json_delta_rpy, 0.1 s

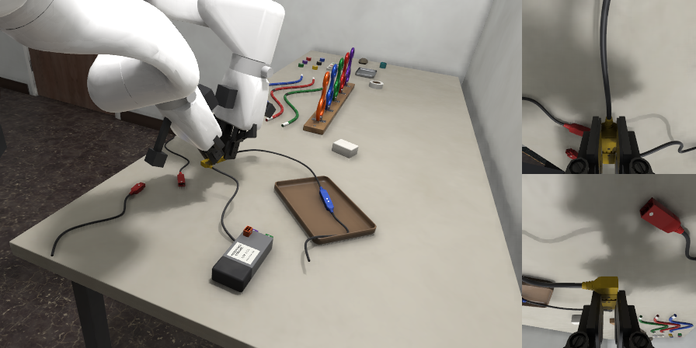R 633 113 83, 45 28 -85, -53 85 0, 13. L 675 139 77, -23 -13 -97, 53 -85 -1, 13. Camera 527 -534 417, 27 82 -50, 96 -26 10

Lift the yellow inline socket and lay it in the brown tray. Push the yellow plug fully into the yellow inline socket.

{"right": {"position": {"x": 0.0, "y": 0.1, "z": 0.0}, "grip": 0.00}, "left": {"position": {"x": -0.6, "y": -0.4, "z": 0.4}, "grip": 0.00}}
